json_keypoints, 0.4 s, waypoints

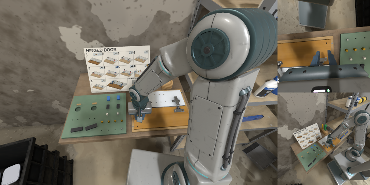R 331 209 68, 0 0 -100, -23 97 0, 26. Base. Camera -1 162 687, 63 10 -77, 16 -99 0
{"arm": {"points": [331.1, 209.4, 188.2, 336.2, 186.8, 68.3, 325.7, 231.5, 68.2]}, "base": [0.0, 0.0, 0.000]}

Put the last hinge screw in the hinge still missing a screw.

{"arm": {"points": [286.5, 291.4, 171.5, 291.4, 269.3, 51.4, 280.8, 314.0, 51.5]}}
